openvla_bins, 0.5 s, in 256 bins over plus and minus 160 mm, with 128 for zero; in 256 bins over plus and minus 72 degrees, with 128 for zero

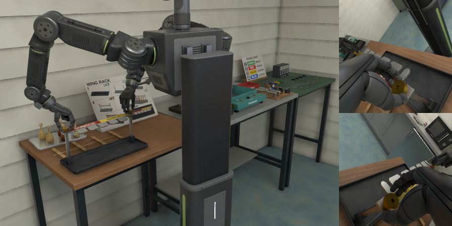R -197 -15 1603, 2 95 32, -40 30 -87, 36, tips 13 15 105, 20 63 105, 5 63 105, -9 34 56, -18 33 50. L -448 65 1385, 2 95 31, -95 12 -30, 20, tips 13 -22 104, 20 -56 105, 5 -55 105, -8 -36 47, -18 -35 43. Base. Camera 1534, -2 -95 -32

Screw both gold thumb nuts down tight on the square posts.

128 128 127 128 129 128 25 128 134 128 128 121 128 128 121 128 128 128 128 128 128 128 128 128 128 128 125 127 85 128 140 131 129 120 129 128 122 130 128 128 128 128 128 128 128 128 128
